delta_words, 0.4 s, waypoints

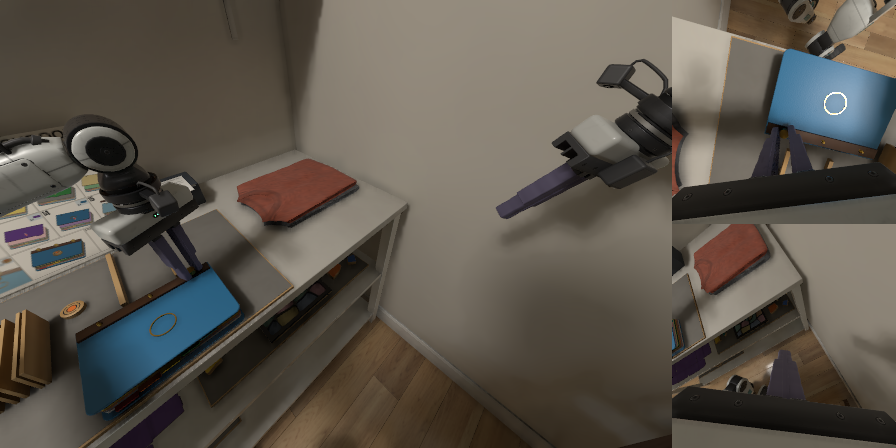R 314 251 327, -35 89 28, 94 31 17, 0. L -300 370 285, 0 100 0, -37 0 -93, 16. Base. Camera 437, 0 66 75, 100 0 0

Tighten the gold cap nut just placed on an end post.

R right 0 open 1 L right 0 cw 51 close 16 B500500500
